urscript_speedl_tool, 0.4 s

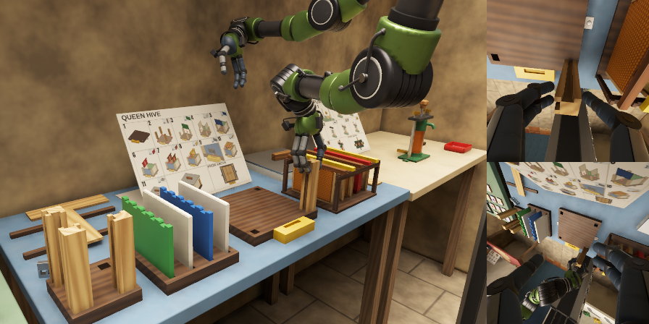R -34 86 1195, 3 82 -57, 49 48 72, 75, tips 0 -46 146, 12 46 147, -12 46 147. L 195 300 962, 11 98 -18, 73 4 68, 41, tips 0 30 145, 12 -28 147, -12 -28 147. Base. Camera 455, 1 29 96, 100 -3 0

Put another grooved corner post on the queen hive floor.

speedl(in_tool([0.000, 0.000, 0.000, 0.00, 0.00, 0.00]), a=5) # right
rq_move(103) # right
set_thumb([0.000, 0.000, 0.000]) # right
set_index([0.000, 0.000, 0.000]) # right
set_middle([0.000, 0.000, 0.000]) # right
speedl(in_tool([-0.009, 0.000, -0.042, 0.00, 0.00, 0.00]), a=5) # left
rq_move(168) # left
set_thumb([0.000, 0.000, 0.000]) # left
set_index([0.000, 0.000, 0.000]) # left
set_middle([0.000, 0.000, 0.000]) # left
set_base([0.000, 0.000, 0.000])
